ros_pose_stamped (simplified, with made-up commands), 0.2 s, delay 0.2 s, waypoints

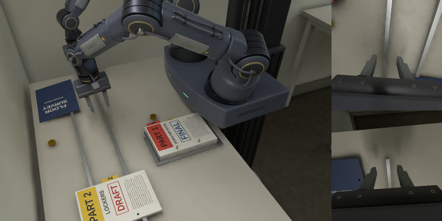R 452 -324 820, -12 0 -99, -99 4 12, 46. L 462 -61 820, -12 1 -99, 99 -4 -12, 46. Base. Camera 595 800 1510, -32 -69 -65, -91 42 0
right_pose: {position: {x: 0.4522, y: -0.3242, z: 0.8200}, orientation: {x: 0.693, y: -0.719, z: -0.044, w: 0.042}}
right_gripper: {position: 0.0464}
left_pose: {position: {x: 0.4624, y: -0.0609, z: 0.8204}, orientation: {x: -0.720, y: -0.691, z: 0.040, w: 0.045}}
left_gripper: {position: 0.0458}
base: {forward: 0.0000, left: 0.0000, turn_left: 0.000}

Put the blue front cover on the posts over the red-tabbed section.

right_pose: {position: {x: 0.4517, y: -0.3237, z: 0.8205}, orientation: {x: 0.694, y: -0.717, z: -0.044, w: 0.043}}
left_pose: {position: {x: 0.4628, y: -0.0602, z: 0.8204}, orientation: {x: -0.720, y: -0.691, z: 0.040, w: 0.045}}
base: {forward: 0.0130, left: -0.0119, turn_left: 0.000}
